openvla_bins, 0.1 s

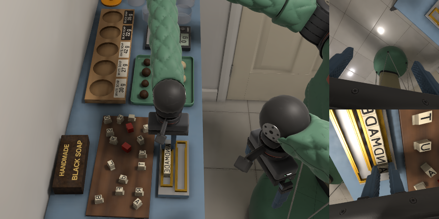R 10 103 1232, -1 66 75, -100 -3 1, 17. L 214 154 911, -1 66 76, -36 -71 61, 110. Camera 1038, 1 -66 -76

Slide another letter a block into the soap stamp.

128 130 127 128 128 128 0 128 128 128 128 128 128 255
